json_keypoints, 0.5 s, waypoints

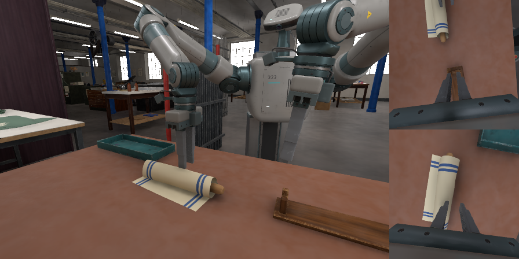R 511 -388 66, 0 0 -100, -92 40 0, 33. L 631 -134 150, -5 -13 -99, -92 40 0, 16. Base. Camera 1059 -285 310, -96 -13 -25, -13 99 -2
{"right": {"points": [511.7, -387.6, 185.7, 535.8, -398.3, 65.6, 486.8, -377.1, 65.8]}, "left": {"points": [637.4, -119.3, 269.1, 614.5, -127.3, 150.2, 647.4, -141.6, 150.2]}, "base": [0.0, 0.0, 0.000]}

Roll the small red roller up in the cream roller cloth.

{"right": {"points": [562.5, -411.4, 183.8, 587.4, -421.5, 63.8, 538.1, -399.8, 63.8]}, "left": {"points": [637.3, -119.3, 269.1, 614.3, -127.4, 150.2, 647.2, -141.7, 150.2]}}
